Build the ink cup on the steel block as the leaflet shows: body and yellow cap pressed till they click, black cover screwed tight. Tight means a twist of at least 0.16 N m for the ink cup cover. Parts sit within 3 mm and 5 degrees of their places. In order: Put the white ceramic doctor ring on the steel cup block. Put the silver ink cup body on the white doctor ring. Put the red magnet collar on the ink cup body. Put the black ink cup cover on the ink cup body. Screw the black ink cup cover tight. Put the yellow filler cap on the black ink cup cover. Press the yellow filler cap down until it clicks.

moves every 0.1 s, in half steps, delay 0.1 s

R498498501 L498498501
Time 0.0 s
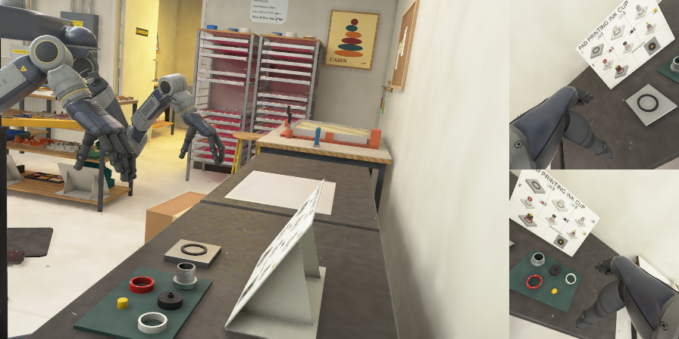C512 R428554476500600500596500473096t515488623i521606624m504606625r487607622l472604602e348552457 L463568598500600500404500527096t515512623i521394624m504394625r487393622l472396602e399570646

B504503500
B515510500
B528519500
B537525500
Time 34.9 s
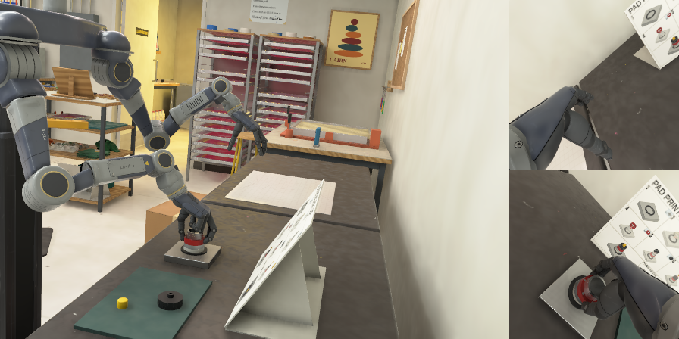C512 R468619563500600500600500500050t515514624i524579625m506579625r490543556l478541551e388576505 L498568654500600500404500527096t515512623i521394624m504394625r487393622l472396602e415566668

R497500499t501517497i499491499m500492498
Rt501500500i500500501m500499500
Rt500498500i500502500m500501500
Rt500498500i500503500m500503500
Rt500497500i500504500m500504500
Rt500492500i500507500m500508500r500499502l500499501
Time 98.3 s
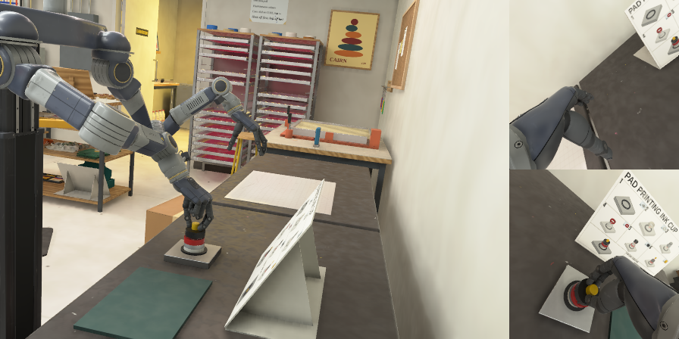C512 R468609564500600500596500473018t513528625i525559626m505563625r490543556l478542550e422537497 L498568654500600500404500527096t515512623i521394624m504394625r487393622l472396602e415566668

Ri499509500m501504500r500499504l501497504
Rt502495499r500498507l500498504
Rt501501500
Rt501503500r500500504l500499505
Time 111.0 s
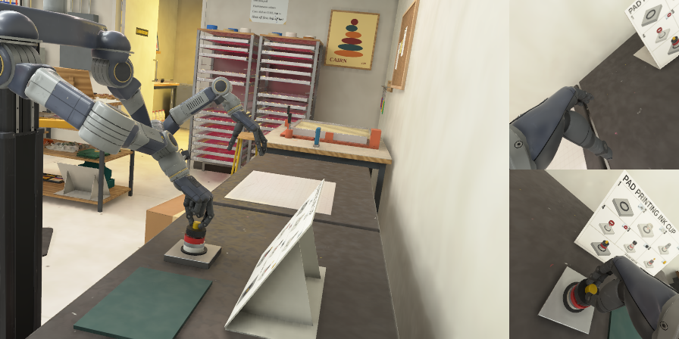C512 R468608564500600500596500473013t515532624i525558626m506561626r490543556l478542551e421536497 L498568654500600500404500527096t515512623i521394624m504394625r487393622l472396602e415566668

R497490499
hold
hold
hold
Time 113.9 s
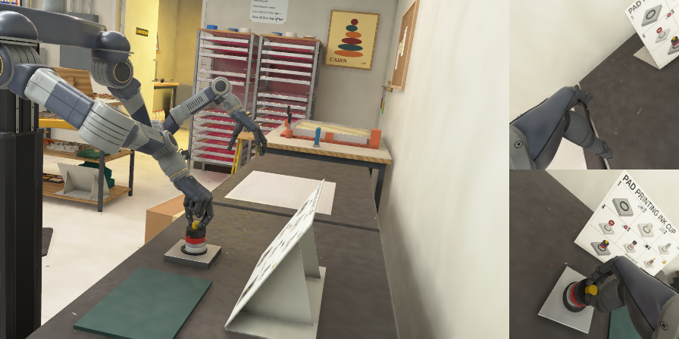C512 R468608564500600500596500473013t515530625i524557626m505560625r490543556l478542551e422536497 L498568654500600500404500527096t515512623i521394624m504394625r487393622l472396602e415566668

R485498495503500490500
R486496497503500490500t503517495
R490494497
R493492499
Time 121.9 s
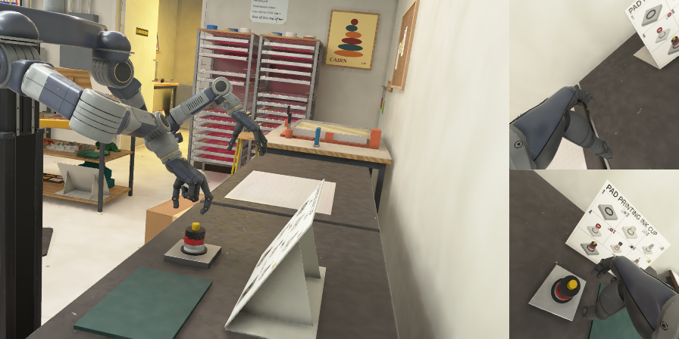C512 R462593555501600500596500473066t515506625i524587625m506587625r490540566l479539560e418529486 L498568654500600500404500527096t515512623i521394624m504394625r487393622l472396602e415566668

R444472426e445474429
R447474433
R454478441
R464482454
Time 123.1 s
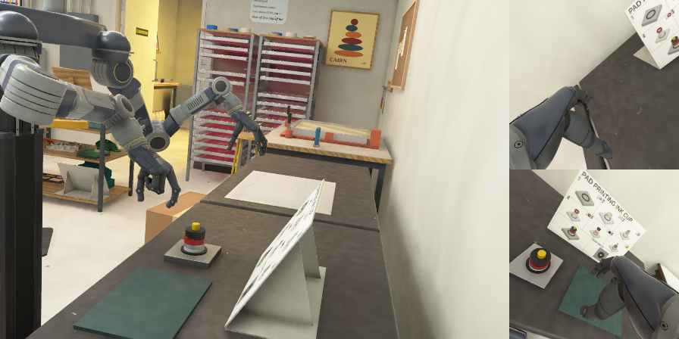C512 R444584532500600500596500473066t515506625i524587625m506587625r490540566l479539560e398520464 L498568654500600500404500527096t515512623i521394624m504394625r487393622l472396602e415566668

hold
hold
hold
hold
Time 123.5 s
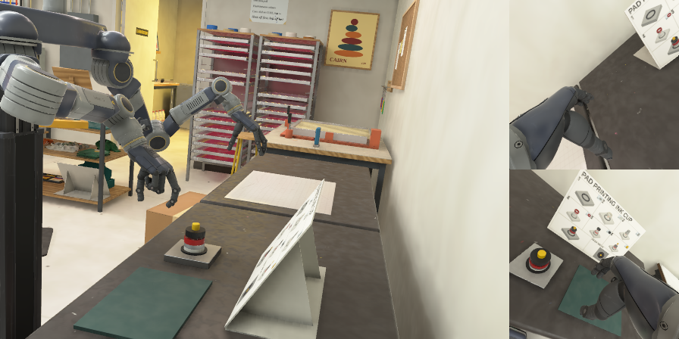C512 R444584532500600500596500473066t515506625i524587625m506587625r490540566l479539560e398520464 L498568654500600500404500527096t515512623i521394624m504394625r487393622l472396602e415566668

hold
hold
hold
hold
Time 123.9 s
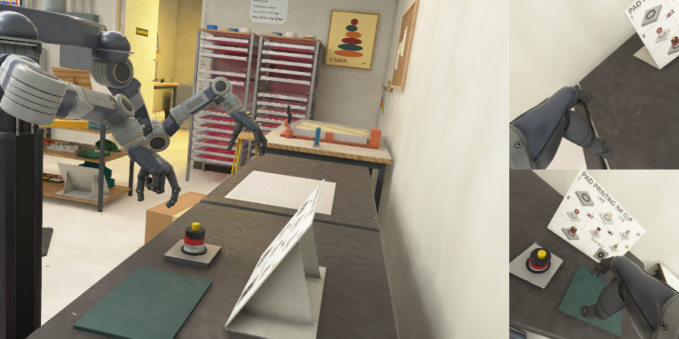C512 R444584532500600500596500473066t515506625i524587625m506587625r490540566l479539560e398520464 L498568654500600500404500527096t515512623i521394624m504394625r487393622l472396602e415566668

done
